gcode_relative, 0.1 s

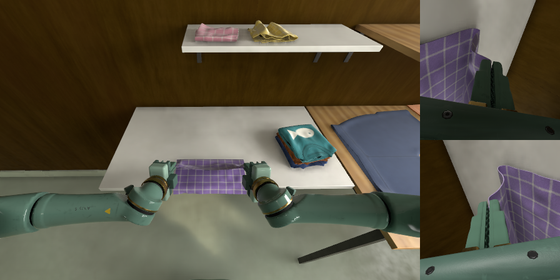R 477 -130 847, 85 14 -51, -51 0 -86, 2. L 482 133 846, 85 -14 -50, 51 -1 86, 2. Base. Head 0 48. Camera 155 0 1346, 67 0 -74, 0 -100 0

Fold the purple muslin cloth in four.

T1 G91 G1 X-4.2 Y0.5 Z-4.6 A0.0 B-1.4 C0.0 S0.2
T2 G91 G1 X-4.4 Y0.0 Z-4.3 A0.0 B-1.4 C0.0 S4.4
